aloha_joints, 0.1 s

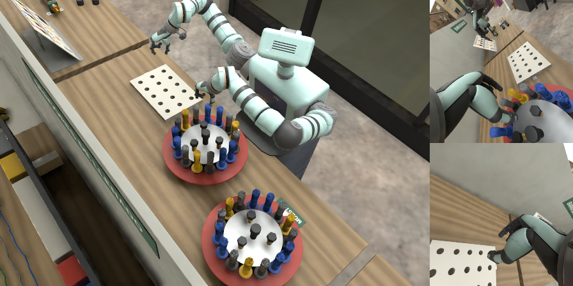R joints 114 119 -68 126 131 -119 103, 369 -421 312, 0 0 -100, 83 -55 0, 22, tips 13 15 104, 13 63 105, 5 36 62. L joints 124 40 -72 103 125 -69 42, 374 -116 285, 0 1 -100, -30 96 1, 36, tips 12 -6 104, 13 -73 105, 6 -37 62. Torso joints 209. Base. Camera 973 623 1291, -40 -44 -80, -78 63 4
[2.169, 0.693, -1.249, 1.803, 2.177, -1.202, 0.741, 0.45, 0.012, -0.006, 0.104, 0.013, -0.073, 0.105, 0.006, -0.037, 0.062, 1.988, 2.079, -1.191, 2.194, 2.284, -2.070, 1.805, 0.28, 0.013, 0.015, 0.104, 0.013, 0.063, 0.105, 0.005, 0.036, 0.062, 0.209, 0.000, 0.000, 0.000]

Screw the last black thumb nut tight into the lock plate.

[2.204, 0.693, -1.226, 1.752, 2.249, -1.251, 0.724, 0.45, 0.012, -0.006, 0.104, 0.013, -0.074, 0.105, 0.006, -0.037, 0.062, 1.988, 2.078, -1.191, 2.193, 2.284, -2.070, 1.806, 0.28, 0.012, 0.015, 0.104, 0.013, 0.063, 0.105, 0.005, 0.036, 0.062, 0.208, 0.000, 0.000, 0.000]
